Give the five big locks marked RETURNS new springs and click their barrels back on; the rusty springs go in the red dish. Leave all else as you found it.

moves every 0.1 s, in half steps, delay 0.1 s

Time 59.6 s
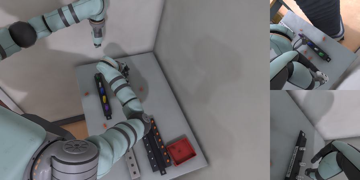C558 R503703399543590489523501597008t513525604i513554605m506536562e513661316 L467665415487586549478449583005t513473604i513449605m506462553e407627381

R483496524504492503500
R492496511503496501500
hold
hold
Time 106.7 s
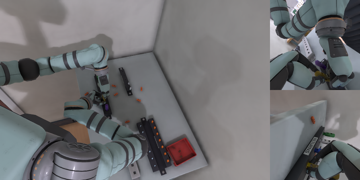C558 R478709362573567513482500598003t512528604i514549605m506537553e514676296 L479695362500600500460500592004t515472604i513450605m506462552e403660367

R497498499t500497499i500504500 L497462499t500490497i502510497
R497496499 L496460506502502499500t499490497
R497486499499500503500i499503500 L490470525504504500500t499491497i501509497
R499474498500500504500t500499500m500500502 L482486546508508503500
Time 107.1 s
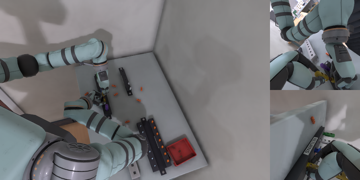C558 R478708362573567513482500598007t512525603i513553605m506537553e514675296 L478688365500600502462498592004t514472604i513449606m506462552e403657371

R499468498500500504500t501499501m500500505e506492504 L475494569513512505500t500492498
R499468498500500504500i500501500m500500504 L469496584516514506500
R500468500500500504500t501499501 L466496592518514505500
R497474499499500503500i500501501m500498504 L469496588518516505500i501508498
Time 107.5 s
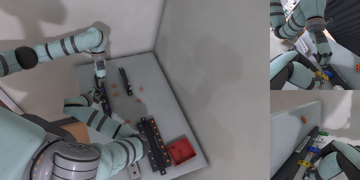C558 R478703362570570513482500598009t512524604i513554605m506537557e515675296 L473687380497599511470489595005t514473605i513450605m506462552e403651374

R497484499m500499504 L472496576516514506500
R499494498 L476496560513510505500
L482496542510506502500t499492498m500501501
Rm499501502 L488496526507504501500
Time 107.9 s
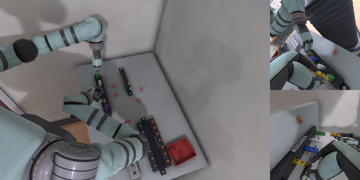C558 R478700362570571513482500598010t513524604i513555606m506536561e515675296 L468687397496597522480478595005t514473605i513449606m506462553e403644378

L493498512
hold
hold
hold
